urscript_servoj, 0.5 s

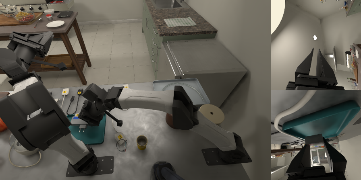R joints 71 57 44 34 80 -8, 249 305 55, 7 71 -70, -99 12 2, 44. L joints -39 -4 119 -64 39 90, 444 408 409, 88 -29 39, 48 39 -79, 15. Camera -93 99 640, 67 -3 -74, -7 -100 -3
servoj([1.2315, 1.0007, 0.7661, 0.5961, 1.3997, -0.1427]) # right
rq_move(107) # right
servoj([-0.6881, -0.0648, 2.0780, -1.1106, 0.6815, 1.5752]) # left
rq_move(204) # left

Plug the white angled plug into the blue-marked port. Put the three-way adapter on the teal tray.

servoj([1.2623, 1.0587, 0.7075, 0.6092, 1.4430, -0.1576]) # right
rq_move(141) # right
